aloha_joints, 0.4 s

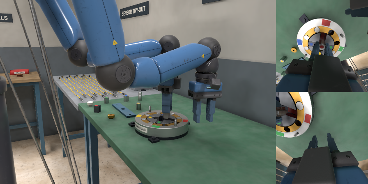R joints 2 8 97 0 -105 -72, 486 -232 934, 0 0 -100, 94 -35 0, 36. L joints -42 20 82 0 -102 -8, 435 -107 942, 0 0 -100, -78 -63 0, 21. Torso joints 799. Base. Camera -86 -719 1188, 53 82 -23, 84 -54 0
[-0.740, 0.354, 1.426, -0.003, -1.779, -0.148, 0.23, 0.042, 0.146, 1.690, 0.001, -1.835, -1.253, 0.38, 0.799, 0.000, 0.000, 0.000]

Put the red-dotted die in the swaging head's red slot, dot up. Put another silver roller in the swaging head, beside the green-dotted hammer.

[-0.740, 0.353, 1.415, -0.003, -1.766, -0.149, 0.00, 0.041, 0.145, 1.691, 0.000, -1.835, -1.252, 0.38, 0.799, 0.000, 0.000, 0.000]
